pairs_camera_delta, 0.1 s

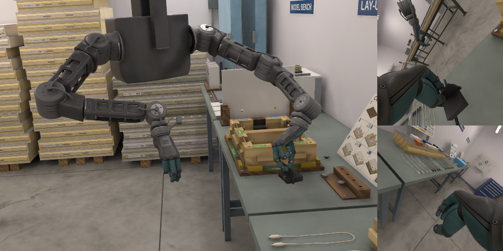R -52 170 1261, 6 95 30, 34 26 -90, 20, tips 15 29 124, 23 65 126, 6 64 125, -10 40 66. L 336 142 1281, 14 98 -11, 98 -12 18, 0, tips 16 -38 124, 24 -53 125, 6 -53 125, -10 -42 57. Base. Camera 657, -6 -95 -30

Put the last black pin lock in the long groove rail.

R: position x=+0 y=+0 z=+0 grip=-1 thumb thumb_x=+0 thumb_y=+0 thumb_z=-1 middle middle_x=+0 middle_y=+1 middle_z=-1 ring ring_x=+0 ring_y=+0 ring_z=+0 | L: position x=+7 y=-37 z=+8 rotation rx=-0.4 ry=-8.8 rz=-2.5 grip=+1 thumb thumb_x=+2 thumb_y=-17 thumb_z=-7 index index_x=-3 index_y=+9 index_z=-4 middle middle_x=-1 middle_y=+10 middle_z=-5 ring ring_x=+0 ring_y=-1 ring_z=-1 | base forward=+0 left=+0 turn_left=+0.0
